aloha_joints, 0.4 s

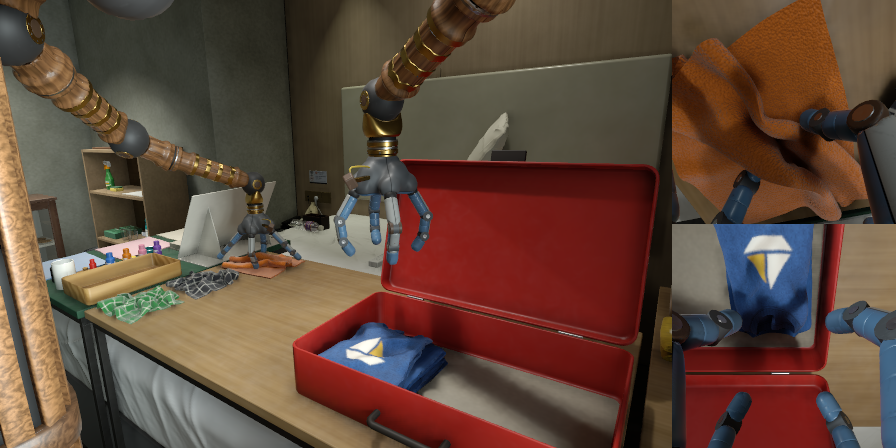R joints 63 98 -118 127 79 -63 19, 514 -305 258, 0 0 -100, 69 73 0, 115, tips 0 -68 179, 67 0 179, 0 67 179, -67 0 179. L joints 43 63 -100 56 71 -68 50, 767 401 27, -1 1 -100, -85 -52 0, 49, tips 0 35 179, 146 0 158, 0 -33 179, -146 0 157. Torso joints 497. Base. Camera -184 -768 502, 75 63 -23, 64 -77 -4
[0.757, 1.096, -1.743, 0.975, 1.243, -1.182, 0.876, 0.25, 0.000, 0.035, 0.179, 0.146, 0.000, 0.158, 0.000, -0.033, 0.179, -0.146, 0.000, 0.157, 1.093, 1.704, -2.055, 2.216, 1.377, -1.102, 0.323, 0.59, 0.000, -0.068, 0.179, 0.067, 0.000, 0.179, 0.000, 0.067, 0.179, -0.067, 0.000, 0.179, 0.497, 0.000, 0.000, 0.000]

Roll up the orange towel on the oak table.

[0.757, 1.096, -1.743, 0.975, 1.243, -1.182, 0.876, 0.17, 0.000, 0.027, 0.179, 0.146, 0.000, 0.158, 0.000, -0.024, 0.179, -0.146, 0.000, 0.157, 1.093, 1.704, -2.055, 2.216, 1.377, -1.102, 0.324, 0.59, 0.000, -0.068, 0.179, 0.067, 0.000, 0.179, 0.000, 0.067, 0.179, -0.068, 0.000, 0.179, 0.497, 0.000, 0.000, 0.000]
